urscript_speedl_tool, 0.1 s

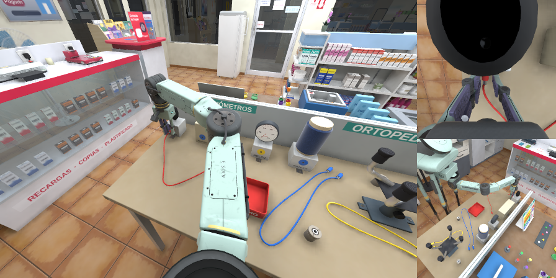R -201 462 615, 3 100 7, 93 0 -36, 24. Base. Camera 518, 0 64 76, 100 0 0

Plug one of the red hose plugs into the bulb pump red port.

speedl(in_tool([0.000, 0.000, 0.000, 0.00, 0.00, 0.00]), a=5)
rq_move(199)
set_base([0.000, 0.000, 0.00])
